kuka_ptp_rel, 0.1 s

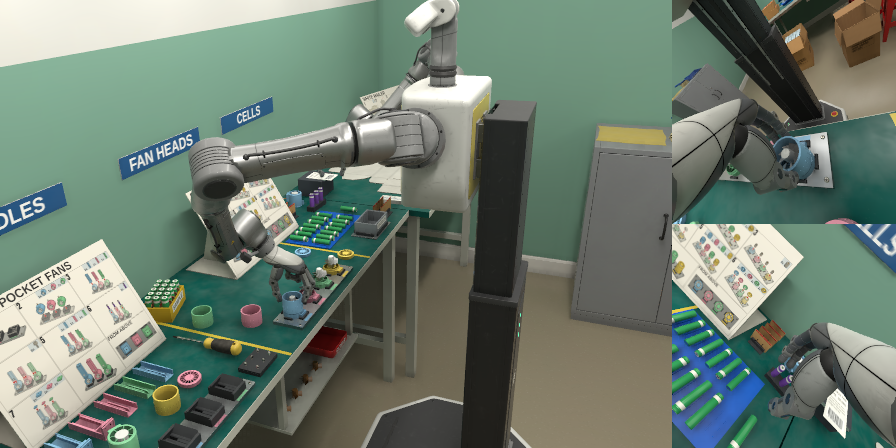R joints 75 92 -119 107 31 -7 67, 573 -499 168, 0 0 -100, 96 26 1, 56, tips 13 15 134, 25 87 136, 7 87 136, -11 43 71. L joints 76 54 -121 99 -50 50 53, 393 204 62, 1 -1 -100, 89 45 0, 47, tips 13 -19 134, 26 -82 135, 7 -82 135, -11 -46 60. Torso joints 822. Base. Camera -268 1404 863, 37 -84 -40, -92 -39 -4

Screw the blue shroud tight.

R: GRIP(56.3)
L: PTP_REL {A1 1.59, A2 -3.17, A3 -0.62, A4 -0.45, A5 -4.02, A6 3.95, A7 -5.21}
L: GRIP(32.4)
